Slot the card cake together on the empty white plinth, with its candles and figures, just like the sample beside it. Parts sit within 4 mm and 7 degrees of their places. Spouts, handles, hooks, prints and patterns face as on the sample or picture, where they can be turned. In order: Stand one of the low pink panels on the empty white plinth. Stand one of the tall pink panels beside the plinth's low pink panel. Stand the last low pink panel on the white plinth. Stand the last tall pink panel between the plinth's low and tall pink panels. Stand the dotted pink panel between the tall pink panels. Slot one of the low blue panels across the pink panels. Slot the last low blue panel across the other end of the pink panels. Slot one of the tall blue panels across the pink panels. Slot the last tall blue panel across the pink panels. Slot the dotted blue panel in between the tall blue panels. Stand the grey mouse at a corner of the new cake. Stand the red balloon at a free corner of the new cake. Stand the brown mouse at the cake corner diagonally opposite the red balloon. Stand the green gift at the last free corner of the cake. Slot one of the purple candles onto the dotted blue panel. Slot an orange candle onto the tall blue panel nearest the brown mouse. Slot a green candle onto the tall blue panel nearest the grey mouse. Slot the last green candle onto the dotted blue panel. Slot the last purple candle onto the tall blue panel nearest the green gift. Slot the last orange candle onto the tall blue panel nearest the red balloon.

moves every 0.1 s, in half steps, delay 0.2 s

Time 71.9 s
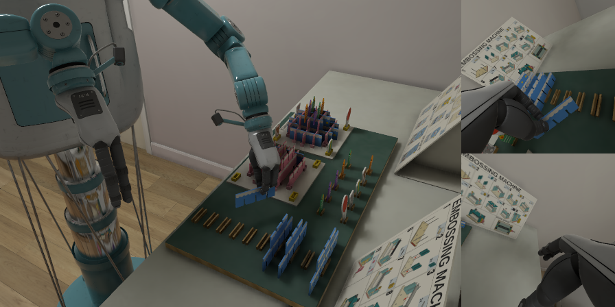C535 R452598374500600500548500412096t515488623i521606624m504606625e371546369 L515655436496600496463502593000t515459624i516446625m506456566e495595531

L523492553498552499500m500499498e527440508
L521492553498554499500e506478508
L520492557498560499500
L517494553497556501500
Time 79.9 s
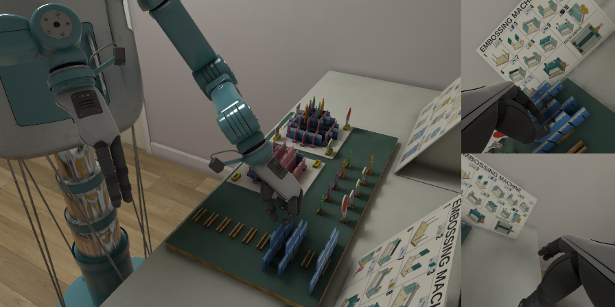C535 R452598374500600500548500412096t515488623i521606624m504606625e371546369 L522653405501600500414501551000t515464624i516442625m507457574e488611490

L500506500
L500512500
L498520499
L498524499
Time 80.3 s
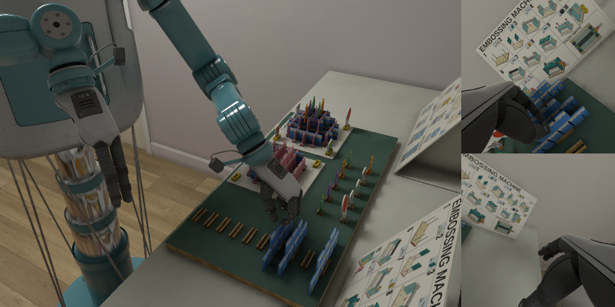C535 R452598374500600500548500412096t515488623i521606624m504606625e371546369 L522653406500600500414500551000t515464624i516442625m507457574e488611491

L500522500
L502516501
L500508500
hold
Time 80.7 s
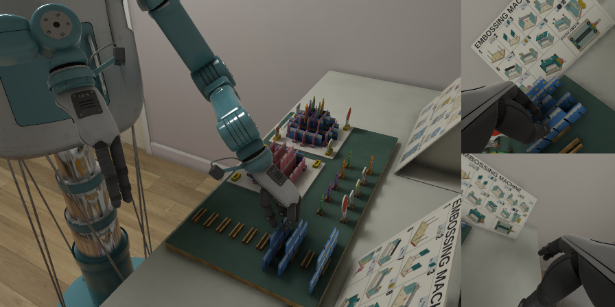C535 R452598374500600500548500412096t515488623i521606624m504606625e371546369 L522657405500600500414500551000t515464624i516442625m507457574e486611490

hold
hold
Lt500495500i500503501
hold
Li501505500
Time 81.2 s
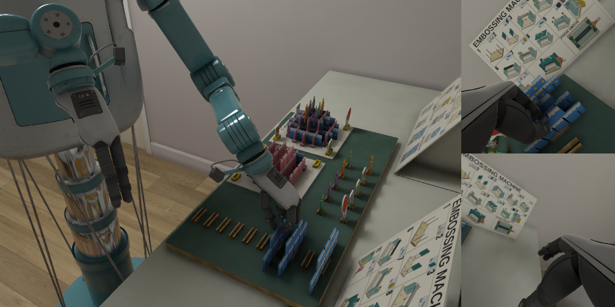C535 R452598374500600500548500412096t515488623i521606624m504606625e371546369 L522659405500600500414500552000t515464624i516442625m507457574e486611490

Lt500495500i501506499
Lt500497499
Lt500493497i501508497m500500497
L500498500t500492497i501508497
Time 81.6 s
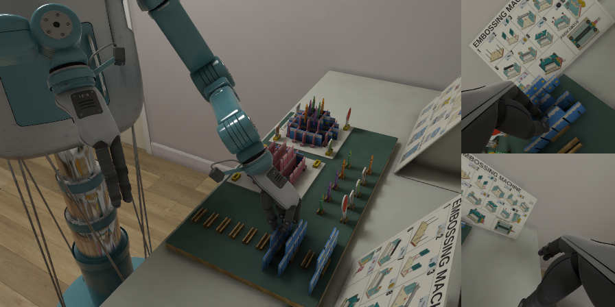C535 R452598374500600500548500412096t515488623i521606624m504606625e371546369 L522659405500600500414500552000t515460625i516445626m507457574e486611490

L499494502t501491497i502509497m500500497
L500480506500504500500m500500497
L502468515500510500500i501509497m500500497
L503456543500528500500m500500497
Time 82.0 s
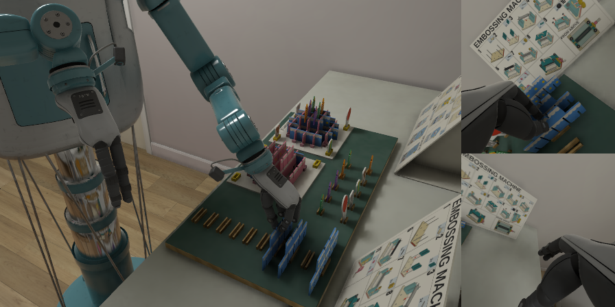C535 R452598374500600500548500412096t515488623i521606624m504606625e371546369 L522658406500600500414500552000t515459624i517446626m507456571e486611491

L503450570498546499500
L504452589498560499500m500500497
L502458595497566501500
L502466595497566501500
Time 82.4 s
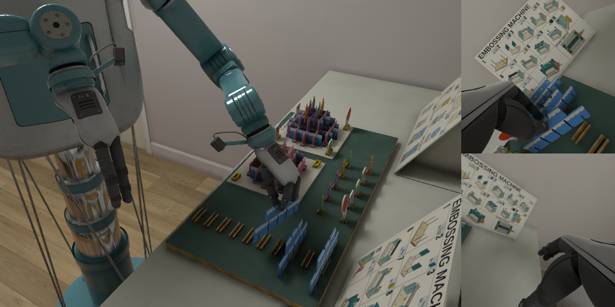C535 R452598374500600500548500412096t515488623i521606624m504606625e371546369 L523649416501600499429501570000t515459624i516446626m507456567e492608503

L502470595497566501500m500500497e560362609
L502474587499560502500
L503476578499554502500e541360557
L503480572497552501500m500499499e513404544
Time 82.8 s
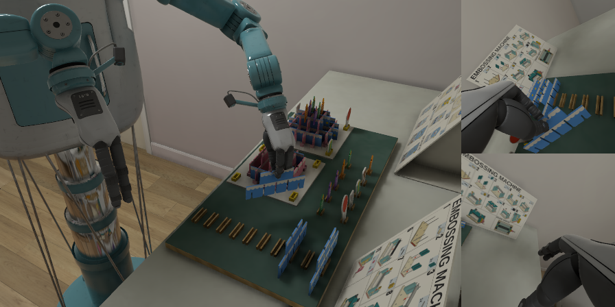C535 R452598374500600500548500412096t515488623i521606624m504606625e371546369 L523642435500600498468502595000t515459624i516446626m507456564e504587528

L503482572498552499500e484462545
L504482575498552499500e465506546
L503482583498558499500
L504486587498562499500
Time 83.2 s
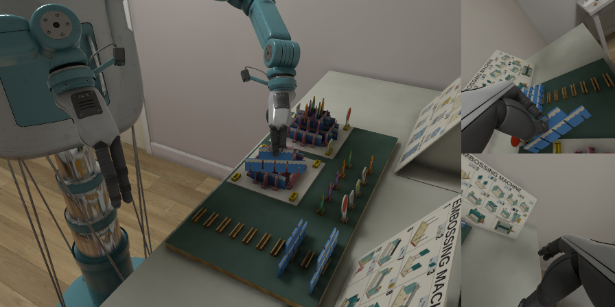C535 R452598374500600500548500412096t515488623i521606624m504606625e371546369 L524638450499600497504503600000t515459624i516446626m507455563e507567539

L502494574497552501500
L501502551499536502500
L500504525502518501500
L500502508
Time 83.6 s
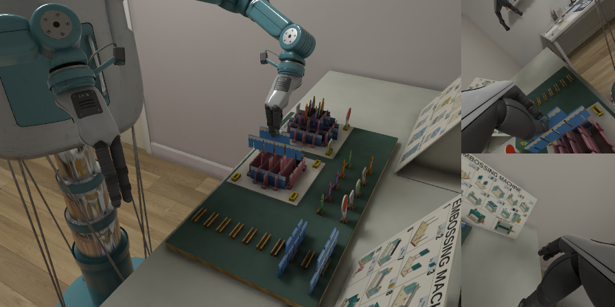C535 R452598374500600500548500412096t515488623i521606624m504606625e371546369 L524636466498600495541506591000t515459624i516446626m507455563e500571546

L499502502
hold
hold
L500502500497500501500
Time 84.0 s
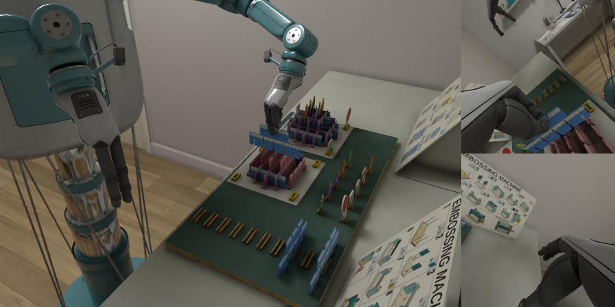C535 R452598374500600500548500412096t515488623i521606624m504606625e371546369 L524636468498600496545505589000t515459624i516446626m507455563e500572546

L501506503495498503500
L501512503492496506500
L501514503492496506500
L500512500
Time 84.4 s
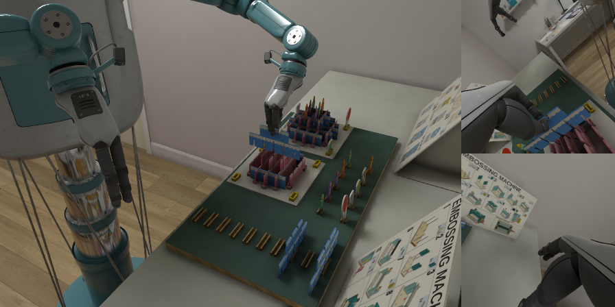C535 R452598374500600500548500412096t515488623i521606624m504606625e371546369 L524637468496600494544507589000t515459624i516446626m507455563e499573546

L500512500
L500512500
L500512500
L500512500
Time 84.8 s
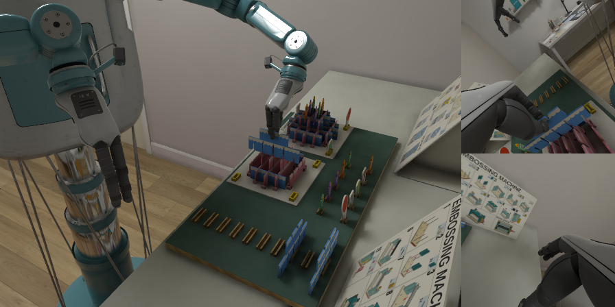C535 R452598374500600500548500412096t515488623i521606624m504606625e371546369 L524640468494599491543511590000t515459624i516446626m507455563e498575546

L500512500t502492497i501508497
L499514502
L500514500e501500498
L500512500e501500498
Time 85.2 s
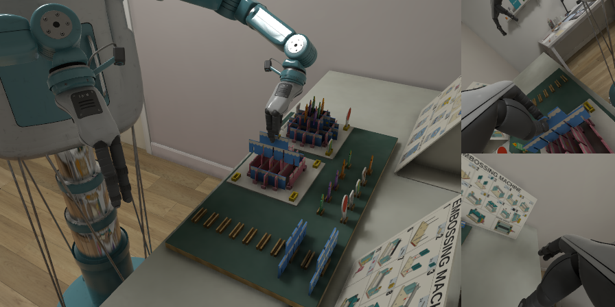C535 R452598374500600500548500412096t515488623i521606624m504606625e371546369 L524642468494599491543511590000t515459624i516446626m507455563e498576545

Le500498500
hold
hold
L500502500498500499500
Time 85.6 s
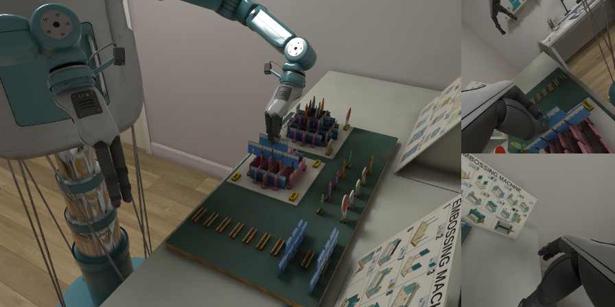C535 R452598374500600500548500412096t515488623i521606624m504606625e371546369 L524644468494599491543511590000t515459624i516446626m507455563e498576545

L499500502497500497500
L499500504497500497500
L499504502
L498510499
L500514500
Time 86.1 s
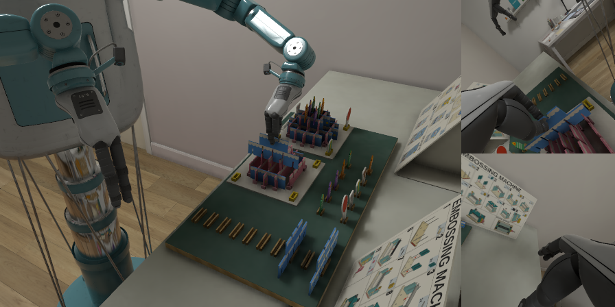C535 R452598374500600500548500412096t515488623i521606624m504606625e371546369 L524643469496599489543512589000t515459624i516446626m507455563e497577546

L500514500
L500514500
L499514502
L499516502
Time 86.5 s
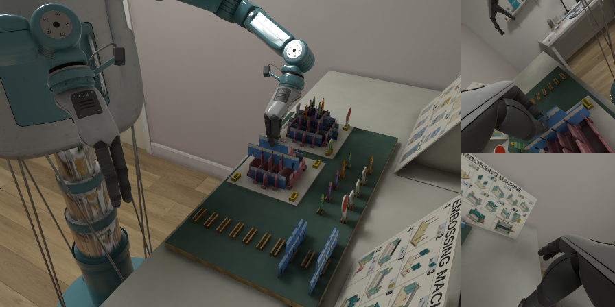C535 R452598374500600500548500412096t515488623i521606624m504606625e371546369 L524645469496599489543512589000t515459624i516446626m507455563e497578545

L500514500
L502514501
L502514501
L500508500498500499500
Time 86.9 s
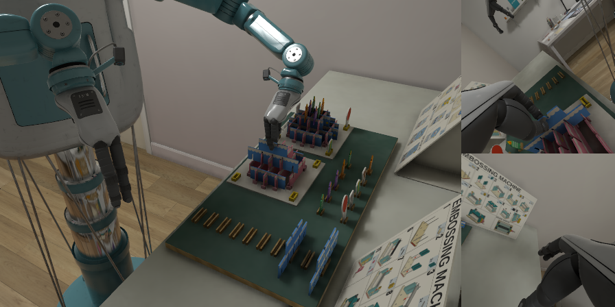C535 R452598374500600500548500412096t515488623i521606624m504606625e371546369 L524648469496599489543512589000t515459624i516446626m507455563e497579545

hold
hold
L500504500t503492498
hold
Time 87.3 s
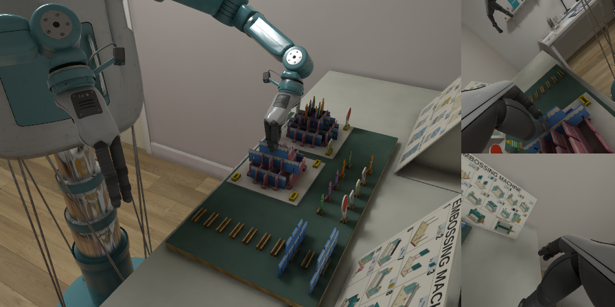C535 R452598374500600500548500412096t515488623i521606624m504606625e371546369 L524649469496599488543513589000t515459624i516446626m507455563e496580544

hold
hold
L500500500
hold
hold
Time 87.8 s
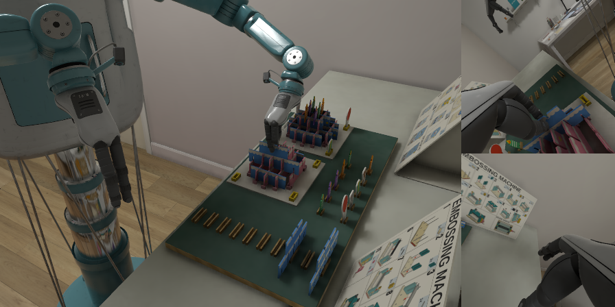C535 R452598374500600500548500412096t515488623i521606624m504606625e371546369 L524649468496599488543513589000t516459624i516446626m507455563e496580544

hold
L500500500
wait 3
Lt502494498i501506498
Lt500498500i500502500
Lt500501500i500499500
Lt500502500i500499500
Li500498499
Lt501503500i500498500
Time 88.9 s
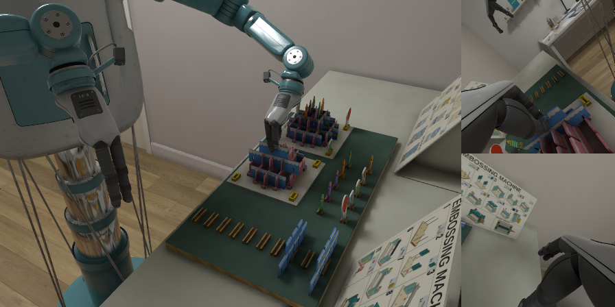C535 R452598374500600500548500412096t515488623i521606624m504606625e371546369 L524649468496599488543513589000t516460625i516445626m507455563e497580544

Lt500503500i499496500
Lt500503500i499497500m500500501
Li500499500m500500502
Lm500501507
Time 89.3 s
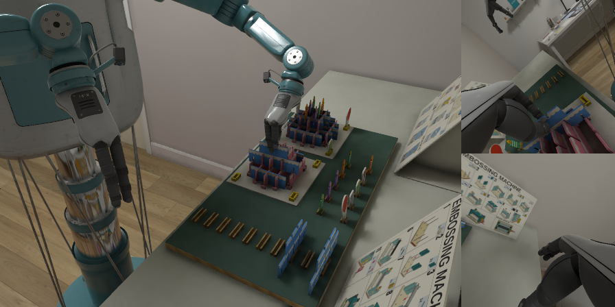C535 R452598374500600500548500412096t515488623i521606624m504606625e371546369 L524649469496599488543513589000t516463624i516443626m507455563e497580544

L500498500m500501505
L500486500500498500500m500503505
L497474501502492501500m500502504
L497464501504474501500
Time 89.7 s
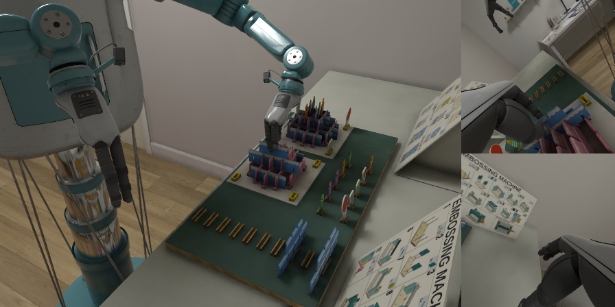C535 R452598374500600500548500412096t515488623i521606624m504606625e371546369 L524649468496599488543513589000t516464624i516441626m507456568e497580544

L498462499504456501500
L498470499503446503500m499499501e461494536
L500482500503442503500m499499501e456510528
L501492498506442502500m500499501e450528520
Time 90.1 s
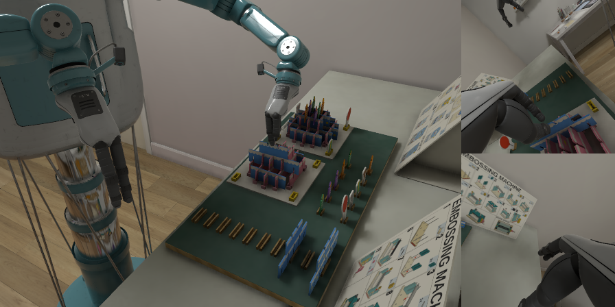C535 R452598374500600500548500412096t515488623i521606624m504606625e371546369 L524642469497599489527511596000t516464624i516442626m507458572e494576549

L501498498506442502500m500499501e453530515
L499500497505438504500m500499501
L498502499505434504500m500499501
L501502498506434502500e447558490
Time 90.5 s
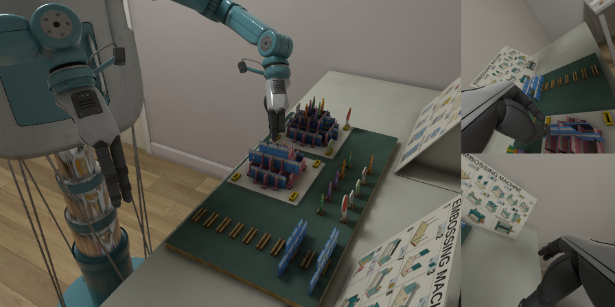C535 R452598374500600500548500412096t515488623i521606624m504606625e371546369 L524640468500600492487507599000t516464624i516442626m506457573e484580554

L501506498506436502500
L503506499506436502500
L501508498506438502500
L503510499504444501500
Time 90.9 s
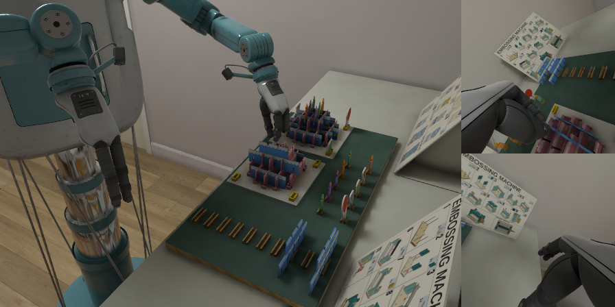C535 R452598374500600500548500412096t515488623i521606624m504606625e371546369 L524641468500600496444503583000t516464624i516442626m506456574e474591553

L501512498504454501500
L500508500502472501500
L500504500
hold
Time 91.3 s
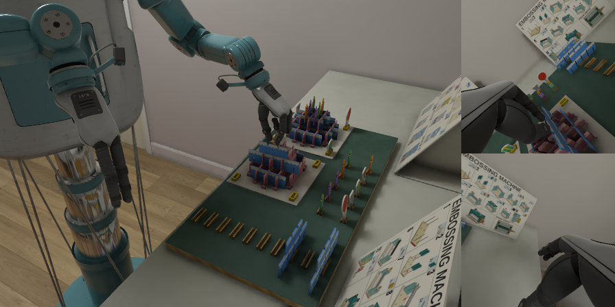C535 R452598374500600500548500412096t515488623i521606624m504606625e371546369 L524642468500600499418500558000t516464624i516442626m506456574e466603544

hold
Lt499500500i500501500
L499502502t499499500
L499504502503502499500
L499506502t500499500
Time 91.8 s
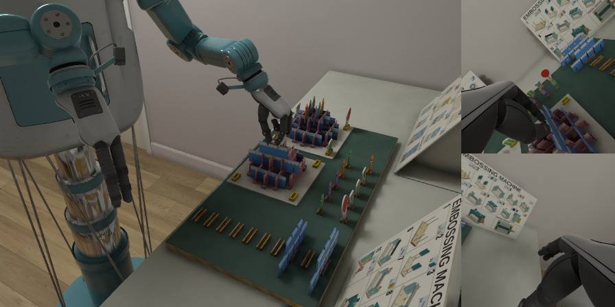C535 R452598374500600500548500412096t515488623i521606624m504606625e371546369 L524643468500600499414500551000t516464624i516442626m506456574e465604543

L500510500i500501500
L500512500
L500512500
L499516502
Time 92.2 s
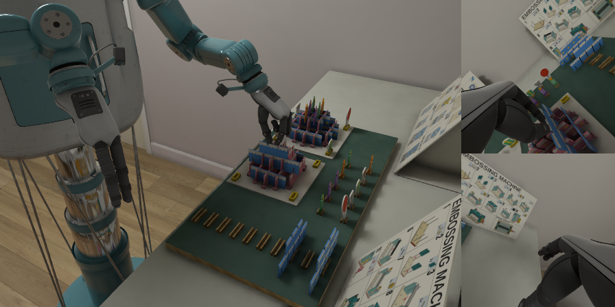C535 R452598374500600500548500412096t515488623i521606624m504606625e371546369 L524644468500600500414500552000t515463624i516442626m506456574e465604543

L499518502i500501499
L500514500
L498514499
L500514500
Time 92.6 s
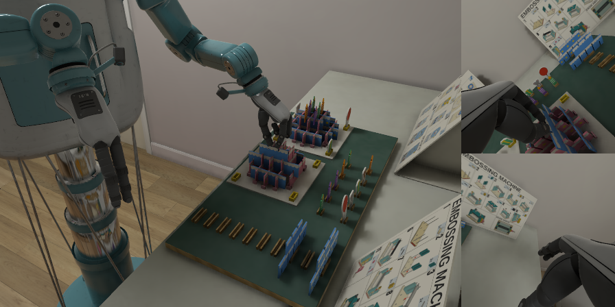C535 R452598374500600500548500412096t515488623i521606624m504606625e371546369 L524646468500600500414500552000t515463624i516443626m506456574e465605543

L500512500
L500512500
L500514500
L500514500
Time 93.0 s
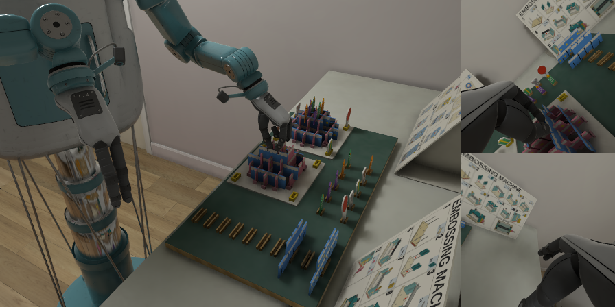C535 R452598374500600500548500412096t515488623i521606624m504606625e371546369 L524649468500600500414500552000t515463624i516443625m506456574e464605542

L500514500
L499512502
L499512502i500500501
L500514500t500501500
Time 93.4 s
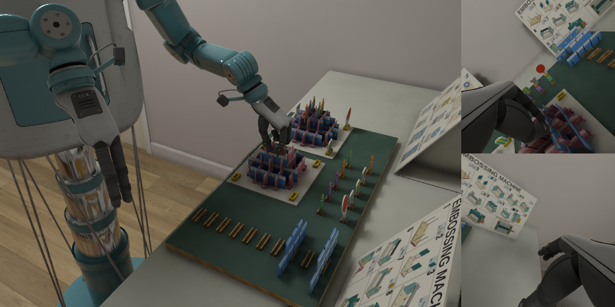C535 R452598374500600500548500412096t515488623i521606624m504606625e371546369 L524651468500600500414500552000t515463624i516443625m506456574e463606542

L500514500
L500514500
L497518501
L497516501t500499500i499498500
